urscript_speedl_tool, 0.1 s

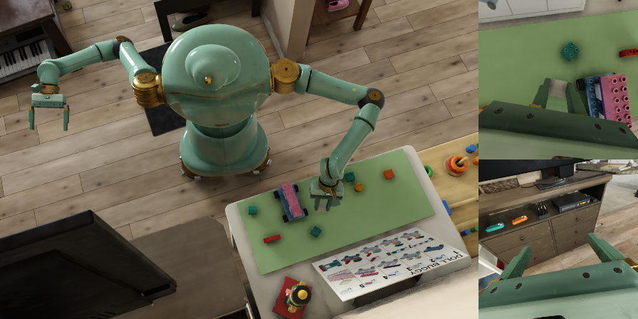R -722 1480 682, -2 36 -93, -99 -10 -1, 110. L 292 1567 397, -2 92 -39, -100 0 7, 31. Base. Camera 1635, -1 94 35, 100 1 0

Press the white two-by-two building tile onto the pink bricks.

speedl(in_tool([0.000, 0.000, 0.000, 0.00, 0.00, 0.00]), a=5) # right
rq_move(0) # right
speedl(in_tool([0.049, 0.167, -0.142, 0.29, 0.02, -0.48]), a=5) # left
rq_move(255) # left
set_base([0.000, 0.000, 0.00])
